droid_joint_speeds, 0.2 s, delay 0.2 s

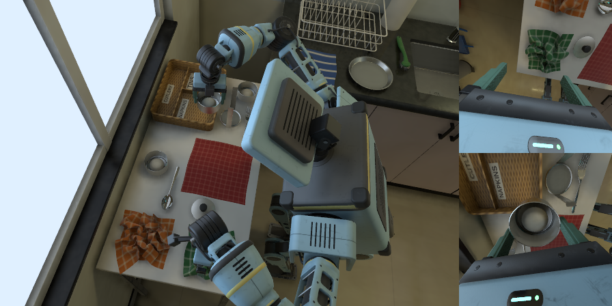R joints 157 40 -105 95 -65 95 -48, 520 -219 201, 1 -1 -100, -98 -19 -1, 89. L joints 18 124 37 115 127 -90 41, 404 333 227, 0 0 -100, 0 -100 0, 110. Torso joints 311. Base. Camera 369 554 1183, 3 -50 -87, -98 -19 7

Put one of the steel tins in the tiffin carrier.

[0.10, 0.51, 0.07, 0.53, -0.04, 0.12, 0.38, 0.24, 0.02, -0.01, 0.00, 0.00, 0.00, -0.01, 0.00, 0.00, -0.003, 0.000, 0.000, 0.00]
